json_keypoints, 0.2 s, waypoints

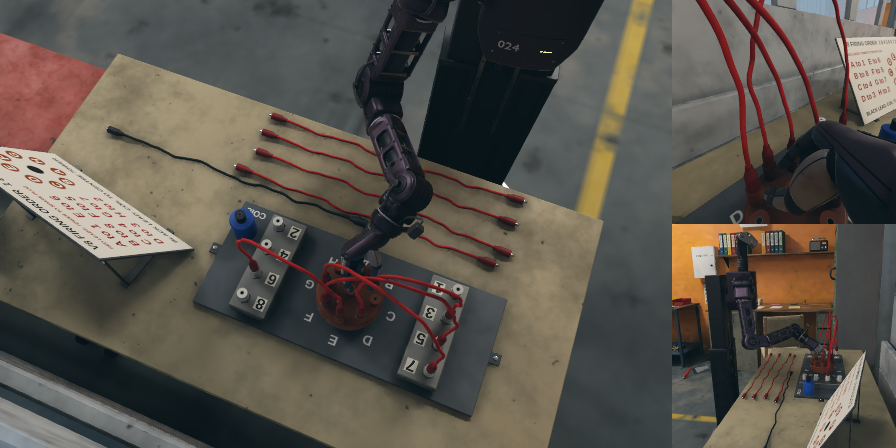R 502 -198 124, 67 19 -71, 32 -95 5, 13, tips 13 21 105, 13 58 105, 6 36 61, -8 34 53, -18 33 49. Base. Camera 854 -160 1178, -40 -10 -91, -22 98 -1
{"arm": {"points": [420.7, -220.5, 209.8, 496.5, -182.7, 123.2, 506.9, -213.9, 124.9], "thumb": [13.1, 21.4, 104.7], "index": [12.8, 57.8, 105.2], "middle": [5.7, 36.2, 61.2], "ring": [-8.1, 34.4, 53.3], "little": [-18.1, 32.7, 48.6]}, "base": [0.0, 0.0, 0.000]}

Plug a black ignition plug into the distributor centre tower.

{"arm": {"points": [390.2, -238.9, 219.8, 461.8, -194.5, 132.7, 475.2, -224.6, 134.6], "thumb": [12.9, 21.8, 105.0], "index": [12.7, 57.6, 104.5], "middle": [5.7, 36.3, 61.8], "ring": [-8.1, 34.4, 54.5], "little": [-17.4, 32.7, 49.5]}}
